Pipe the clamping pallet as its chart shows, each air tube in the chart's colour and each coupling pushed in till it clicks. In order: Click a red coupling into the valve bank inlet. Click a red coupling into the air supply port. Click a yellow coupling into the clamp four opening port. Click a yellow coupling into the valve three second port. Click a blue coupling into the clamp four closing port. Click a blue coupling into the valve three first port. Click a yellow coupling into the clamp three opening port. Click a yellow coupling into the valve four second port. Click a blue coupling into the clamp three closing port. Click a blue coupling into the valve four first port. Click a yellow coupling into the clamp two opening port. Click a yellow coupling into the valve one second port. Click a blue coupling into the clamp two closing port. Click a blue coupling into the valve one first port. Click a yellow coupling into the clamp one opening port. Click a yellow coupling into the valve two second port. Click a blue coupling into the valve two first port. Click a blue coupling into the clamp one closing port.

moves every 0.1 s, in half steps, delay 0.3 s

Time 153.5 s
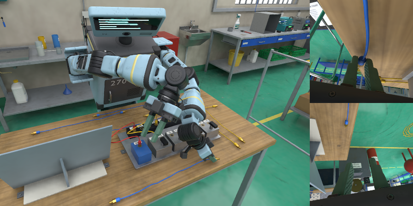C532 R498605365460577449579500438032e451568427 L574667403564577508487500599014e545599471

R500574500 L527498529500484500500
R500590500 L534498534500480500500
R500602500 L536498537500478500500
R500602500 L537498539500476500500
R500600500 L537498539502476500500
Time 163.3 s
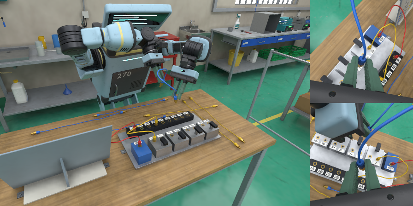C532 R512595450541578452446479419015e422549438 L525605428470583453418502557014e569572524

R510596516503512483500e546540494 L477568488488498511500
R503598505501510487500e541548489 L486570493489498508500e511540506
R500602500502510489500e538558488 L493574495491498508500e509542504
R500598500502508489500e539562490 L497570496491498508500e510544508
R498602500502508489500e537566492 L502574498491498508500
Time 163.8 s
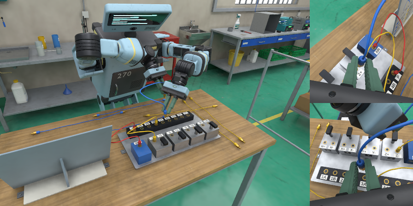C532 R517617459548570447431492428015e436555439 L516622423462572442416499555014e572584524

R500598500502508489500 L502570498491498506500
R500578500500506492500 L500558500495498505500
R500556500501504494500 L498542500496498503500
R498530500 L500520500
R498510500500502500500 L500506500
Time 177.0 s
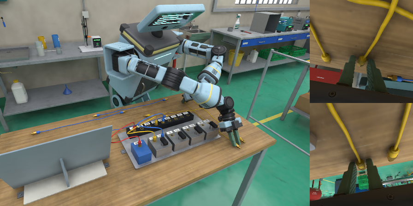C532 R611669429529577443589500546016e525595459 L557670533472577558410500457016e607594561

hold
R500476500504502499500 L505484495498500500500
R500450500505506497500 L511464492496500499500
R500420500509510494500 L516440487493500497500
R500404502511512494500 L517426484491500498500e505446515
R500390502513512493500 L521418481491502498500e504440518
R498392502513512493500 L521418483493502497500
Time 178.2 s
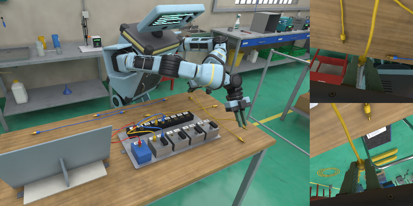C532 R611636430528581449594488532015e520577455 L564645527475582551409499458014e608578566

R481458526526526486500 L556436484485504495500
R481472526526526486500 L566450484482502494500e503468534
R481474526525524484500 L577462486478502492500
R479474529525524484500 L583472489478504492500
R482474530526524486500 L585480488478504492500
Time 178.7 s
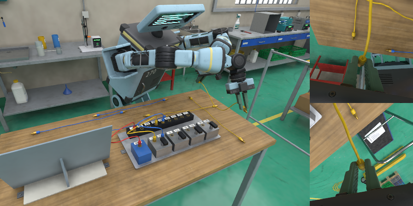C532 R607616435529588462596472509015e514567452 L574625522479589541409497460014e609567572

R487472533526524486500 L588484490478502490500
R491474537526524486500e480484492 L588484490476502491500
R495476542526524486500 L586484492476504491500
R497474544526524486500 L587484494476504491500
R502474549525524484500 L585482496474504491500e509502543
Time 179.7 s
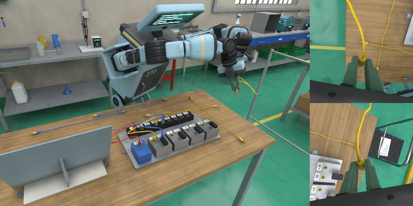C532 R602602456543589488575457450015e503559447 L620613517494600499406494467014e614565594

R525478568526524486500 L557482517471504490500
R527478570526524486500 L551482518471504490500
R529478572525524484500 L545480521472504492500
R529478572525524484500e516482527 L542480524472504492500
R527476572525524484500 L538480525469504490500
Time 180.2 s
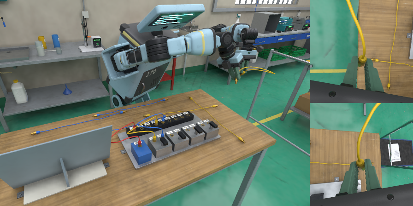C532 R607595473553584498555464425015e506558450 L638607520503596472404495472014e616569608

R527476572525524484500 L536480525469504490500
R529476572526524486500 L534480528471504490500
R529476572526524486500 L536478527472504492500
R529476572525526484500 L536480527472504492500
R527478570523524485500 L534480526472504492500
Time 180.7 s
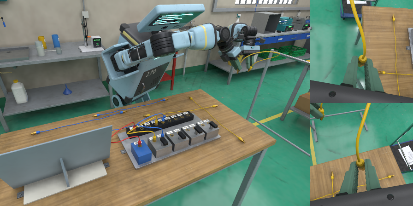C532 R615589493565576504531478408015e510554457 L649602526510585448403497477014e615576624

R523480559520520488500 L527482523476502493500
R517484541514514491500 L520486516485502495500
R508492521509508494500 L510494508491500496500
L504498501
R500500498 L500500498500500500500
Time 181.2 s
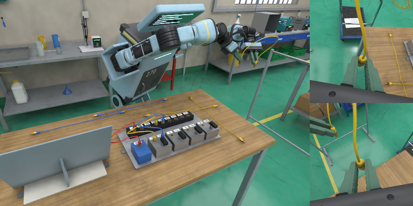C532 R623583511575566504509496400015e516550468 L658597533514568428402499480014e613582636

hold
hold
B499499496
B496497487
B493495477
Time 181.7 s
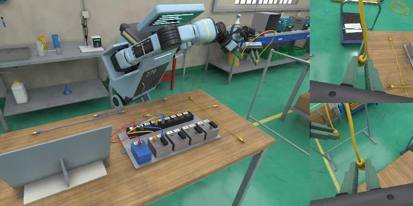C532 R624582514577564504505500400015e517550470 L660596534515565425402500481014e612583638

B490493466
B487491457
B485490448
B482489440
B480487433
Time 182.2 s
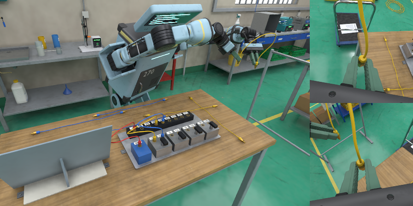C532 R617582505577564499499500400015e508550468 L654596524510565424401500487014e613583630

B478486428
B477486424
B477485422
B476485420
B476485419
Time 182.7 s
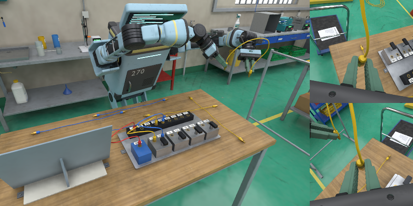C532 R588582478575564481476500403015e473550467 L628596488492565424401500510014e613583600

B476485421
B477486425
R500500500500500502500 B479487430
R502500502 B481488435
B483489442
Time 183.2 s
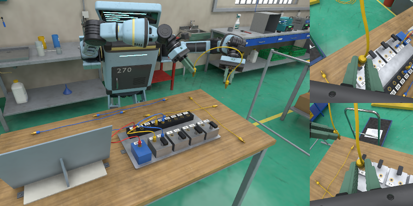C532 R543582455566564460448500414015e430550478 L584596452470565430408500539014e603583564

B486490451
B488492459
B491494469
B494496479
B498498490
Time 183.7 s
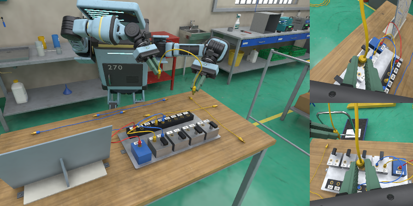C532 R504582446555564446430500429015e400550495 L544596434455565439419500559014e588583539

hold
hold
hold
hold
hold
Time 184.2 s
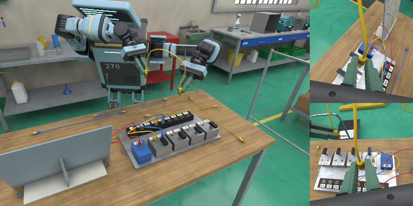C532 R493582446551564443425500434015e392550501 L531596430451565442424500565014e583583532

hold
hold
R500522500 L500516500
R498546500 L498534498
R496576499 L495556497
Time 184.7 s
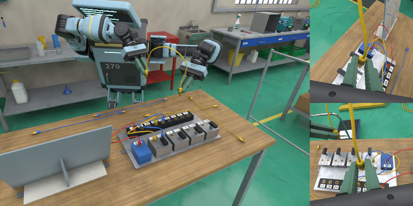C532 R493582445551564443425500433015e392550501 L532596430451565442424500564014e583583532

R493592497500502500500 L495568495500502500500
R494604499 L495578497
R494604501e501534484 L493578497
R496602501e506540482 L493576497
R496602501e504548481 L493576497500502500500
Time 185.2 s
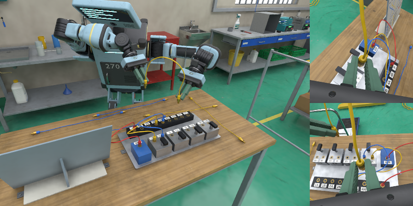C532 R492597445550564442425500434015e391555498 L531607430451565442424500565014e583586533

R494604499500502498500e504552481 L495576497
R494604499 L493576495
R494602499500502500500 L493576495
R494600499e505568485 L493576497500502500500
R496580499e506552491 L496560499
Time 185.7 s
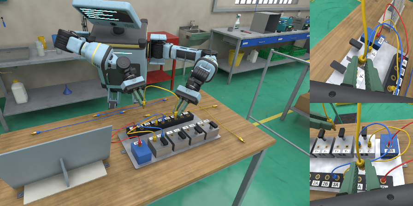C532 R491625445550564442424500435015e392566493 L529628429450565443425500566014e584593533

R498558500 L498544498
R500530502 L500522500
hold
hold
hold
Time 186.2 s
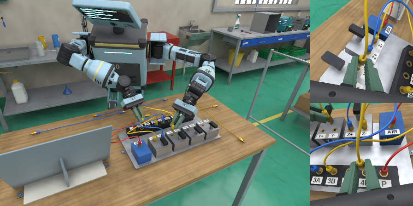C532 R490648445549564441424500435015e393582490 L528645428449565443425500567014e583598531

hold
hold
hold
hold
hold
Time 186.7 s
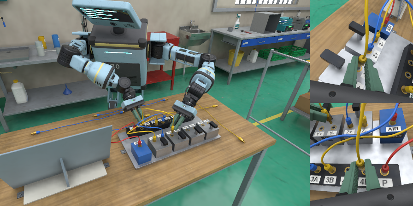C532 R490650445549564441424500435015e393583490 L528646429449565443425500567014e583598531

R496506499500500498500 L500508500
R493514497 L500516502
R496518499 L498518502
R500514500 L500514500
R500514500 L500514500
R500516500 L500516500
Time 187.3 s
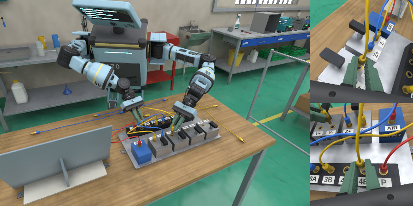C532 R489651444550564441424500435015e392585489 L528648429449565443425500567014e583599531

R500520500 L500520500
R500526500502502500500e506512501 L500528500e496502493
R500532500504502501500 L500534500504500497500
R500534500505500505500 L500536500505500497500
R500534498 L500536498
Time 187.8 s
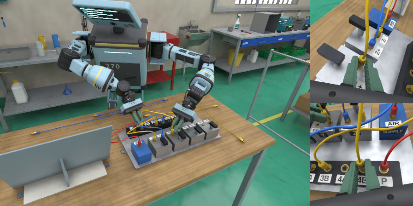C532 R489654445550563441424500435015e392588489 L528651429449564443425500567014e582600531

R500524498 L500530498
R500510500504500501500 L500512500
R500500500502500502500 L500502500504502499500
R498496500 L500498500502502500500
hold
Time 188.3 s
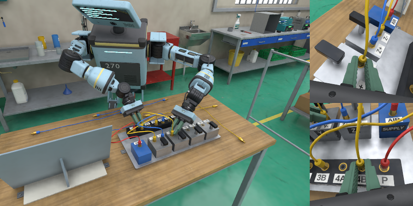C532 R489657444550563441423500436015e393589489 L528653429449564442425501566014e582600530

R498496498500500500500
hold
R498496500500500500511 L500498500500500500511
hold
hold
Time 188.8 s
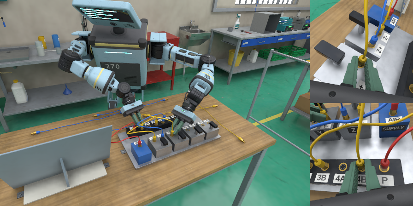C532 R489657444550564442424501436015e393589489 L528653429449565444426500567014e582600530

R500502500
R500500500 L500500500
R494486509 L503480504
R482466520e480466500 L508454509
R468444531 L512424516
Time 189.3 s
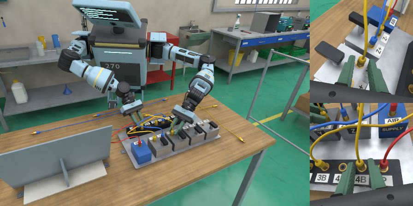C532 R489656444550564441423501436026e393589489 L528653429449565443426500567025e582600530

R454436536501498504500 L514404519
R436446526502492512500e445430512 L516394519
R419468515505486522500e444422518 L516396519
R411490502506484527500e450428523 L514394519e504482509
R411502496506482527500e460438525 L515396521502500498500e505470515
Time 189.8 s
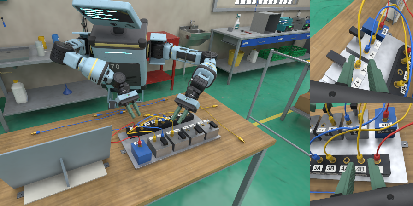C532 R481644451549565442424499435026e385579490 L531635432449565443425500567025e585596535

R415510493506482529500 L509418543507502492500
R414504491506482529500 L501426563511504485500
R417504493506482529500e461476516 L492464579519506475500
R417506493506482529500e459494511 L484494587522506471500
R419508493506480529500e457502509 L480508590524506470500
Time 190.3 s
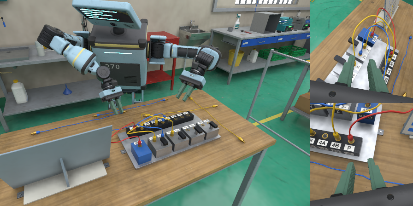C532 R458642451540578452437485423026e373562495 L534609440451568446426501567025e587588540

R421506494506480529500e455510507 L482512590524506470500
R423504494506482529500e458512507 L480512588524508470500
R421506494504482530500e467504509 L475514587524508470500
R421504492504482530500e478494511 L466518581524508470500
R421502492506482529500e480494510 L459522576524506470500
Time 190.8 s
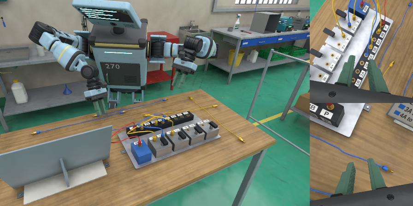C532 R436643450525589463457476413026e361559499 L530607464469588463431505572025e588584544

R423504492506482529500e469512507 L449526568524506470500
R423502492504482530500e470518504 L437532560524508470500
R420504490504482530500e473510508 L424538549524508470500
R418502491506482529500e475506509 L416542538525506472500
R420500490506482527500e475512507 L412544527521506475500
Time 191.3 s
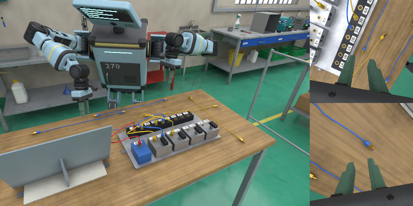C532 R415644448505595470480472406026e353560502 L519612484493599485437508577025e585579537

R419502493506482527500e477512507 L410546519520506477500
R418502491504482530500e471518508 L408546509516504480500
R418500491504482530500e473518508 L405546504516504480500
R416502491504482530500e475514509 L406546499515504483500
R416500491504482528500e473518510 L408546501515504483500
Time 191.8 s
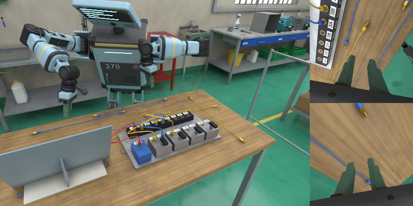C532 R393645446485595474504475403026e346563504 L496624493517598504443507582025e564571512

R416500489506482529500e470518512 L408546501515504483500
R416502489506484527500e471524510 L408544499515504483500e370504464
R420510490504482530500e473528510 L410550499515506483500e366510475
R431522492504482530500e480534504 L416556501515506483500e370516486
R450542494504482530500e494536493 L435572503516506480500e378534493
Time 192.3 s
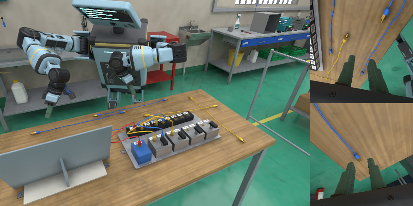C532 R370645444464590474526483405026e338568507 L471636493535592517447504585025e531573493

R470558494504482528500e507542484 L457582501518504478500e400554499
R487560497505486522500e510548481 L482574500515504483500
R498546498503490516500 L496556501510504488500
R500526502 L502530502505502493500
R500506500498498502500
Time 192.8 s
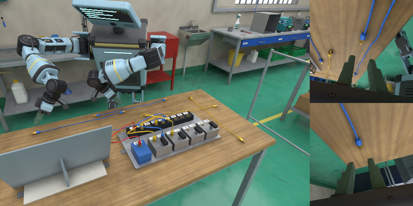C532 R356655442446579471544497410026e334578506 L453655494553580529452501587025e497581489

R500500500 L500500500
hold
hold
hold
R497516496500502500500 L508518498
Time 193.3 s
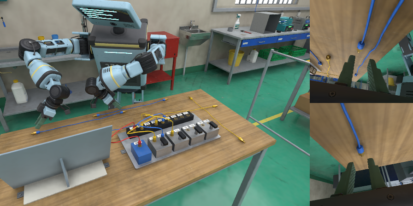C532 R355660442443577470547500412026e336582504 L453660494557576530453500588025e492588489

R494532493 L516536499
R494538493500502500500 L518540500
R494530493 L513534501
R493522497 L509526502
R496516499 L505518503
L502510502
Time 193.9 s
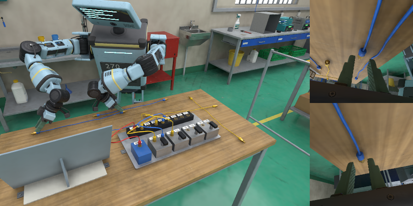C532 R355665441443577470546500411026e337586503 L456666493557576530453500588025e493591489

hold
hold
R498500500500500500475 L500500500500500500475
hold
hold
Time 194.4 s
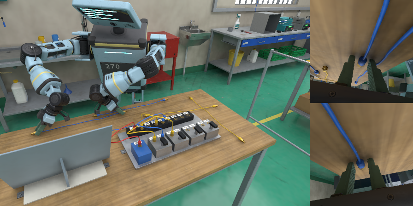C532 R354669440443577470546500411026e338588502 L457670494557576530453500588025e494593489

hold
hold
hold
R502480500499504494500 L500484500499500504500
R502456500496510489500 L498464500496500509500
R504428501492516481500 L498444498490500512500
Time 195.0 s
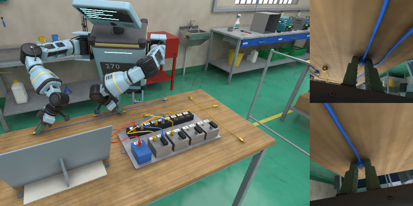C532 R353669440443577470546500411015e337588503 L457670494557576530453500588014e494593489

R509414506491520475500 L500432498489498515500
R517412511490522473500 L507430492488498519500
R524420517490522473500 L514436487488498521500
R532426524490522473500e479468525 L522446479486498521500
R537432531490522473500e483470524 L528456476486498523500
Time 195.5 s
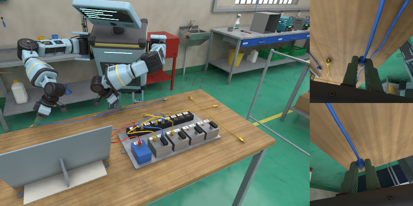C532 R355655441451582472535489407015e332582507 L457659494550583526452501588014e500584488

R541438532490522473500e484476522 L532464475486498523500e542480507
R543440532490522473500 L535470470486496523500e579472516
R542442534490522473500 L539474469485496524500e584480521
R544434534488522474500 L539468469485498524500
R544438534490522473500 L537474472486498523500
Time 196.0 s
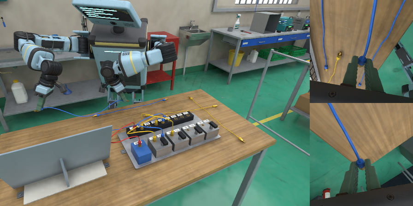C532 R364635448467590471511474404015e326574514 L463645488531594515451503587014e519572491

R544438534490522473500 L537476470485498524500
R543436532490522473500 L536472468484498522500
R541438532490520473500 L537472470486498521500
R534450526494516479500 L530478477489498517500
R525464519495512485500 L521482483490498512500
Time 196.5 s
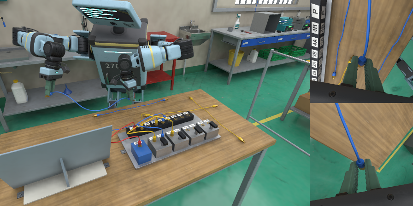C532 R376619457483593468484465408015e323569520 L473638480509600502448503585014e541569497

R512482510 L510490490495500507500
R504494501499502496500
hold
hold
hold
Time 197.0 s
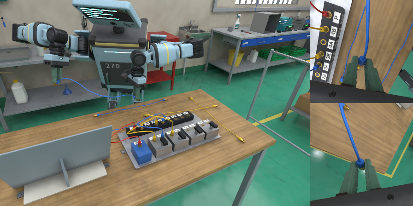C532 R383607463494593463466464413015e322566523 L480632474495600492446504584014e555570504

hold
B499501502
B497505509
R500500502 B493512519
B489519530
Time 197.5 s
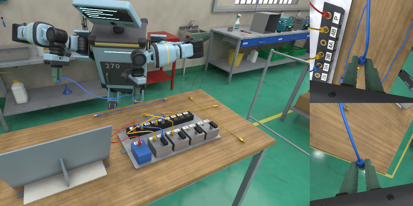C532 R384607463495593463465464413015e322566523 L479633474495600493446503584014e555570504

L507500503 B485525540
B482529547
B480532552
B480533554
B480532554
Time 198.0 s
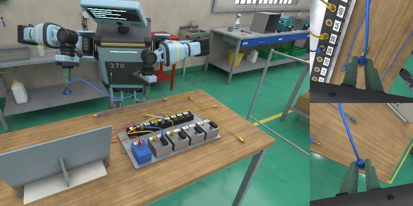C532 R401607462498593463473464411015e335566517 L496633482496600492439503580014e568570518

B481530550
B483527544
B487521535
B490515526
B494509516
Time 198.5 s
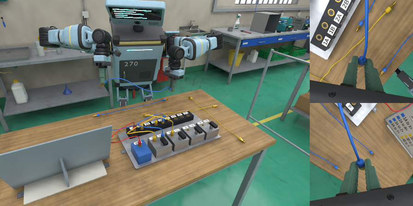C532 R444607467505593463491464407015e367566508 L533633505497600492425503566014e596570555

hold
hold
hold
hold
hold
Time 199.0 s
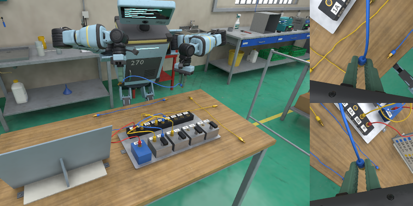C532 R461607473508593464499464407015e381566506 L547633518498600491420503559014e606570573

hold
R513498493501504494500 L497496478496500503500
R525496484499510486500 L494490454493500506500
R542492475500516480500 L493484428488498509500
R553488470501520473500 L491478408482498512500
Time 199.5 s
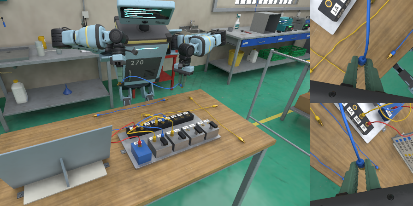C532 R461607472508593464499464407015e381566506 L546633517498600491420503560014e605570572

R557488470500522469500 L489476398481498514500
R557488468498522470500 L489476398481498514500e475508468
R557488468498522470500e512504491 L489476398481498514500e473506467
R557486468500524469500e524500489 L489474398480498512500e470508465
R557486468500524469500e526502488 L490474396480498512500e468514466
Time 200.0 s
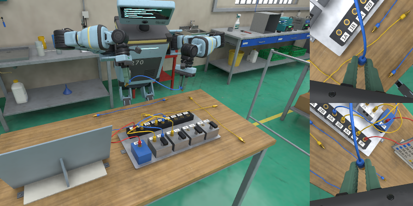C532 R472605466521590462477466409015e386567503 L544628497489597480419503558014e601573566

R557488468498522470500e526506488 L491476398481498514500e464514463
R555492468498522470500e528506488 L489476398481498514500
R553498469500522469500 L489472398478498513500
R548528474500522469500 L488474396479498515500
R536560478498520472500 L491482398481496514500
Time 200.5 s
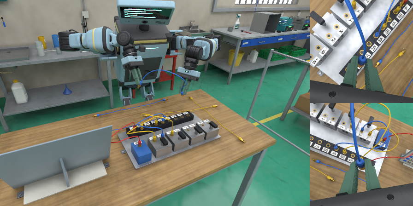C532 R487601457536582455450476417015e393568500 L541622470478591464417502556014e592575556

R522586487498514480500 L490502402479496515500
R509602494499510484500 L490526412477498515500
R502606500499508488500e492554493 L494558440480498512500
R500606500500508490500e495554495 L497582466484498512500
R500604502500508490500e497562495 L499594486486498509500
